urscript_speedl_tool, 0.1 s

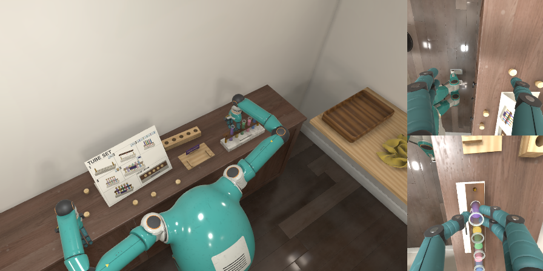R 201 1432 1235, -4 100 1, -56 -3 83, 14, tips 0 -16 146, 12 15 146, -12 14 147. L -545 1406 570, 1 100 1, -57 0 82, 126, tips 0 75 145, 12 -74 147, -12 -74 147. Base. Camera 2382, 1 77 63, 100 -2 0

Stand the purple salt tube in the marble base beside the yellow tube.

speedl(in_tool([-0.002, -0.006, 0.027, 0.00, 0.00, 0.00]), a=5) # right
rq_move(255) # right
set_thumb([0.000, 0.000, 0.000]) # right
set_index([0.000, 0.000, 0.000]) # right
set_middle([0.000, 0.000, 0.000]) # right
speedl(in_tool([0.000, 0.000, 0.000, 0.00, 0.00, 0.00]), a=5) # left
rq_move(0) # left
set_thumb([0.000, 0.000, 0.000]) # left
set_index([0.000, 0.000, 0.000]) # left
set_middle([0.000, 0.000, 0.000]) # left
set_base([0.000, 0.000, 0.00])
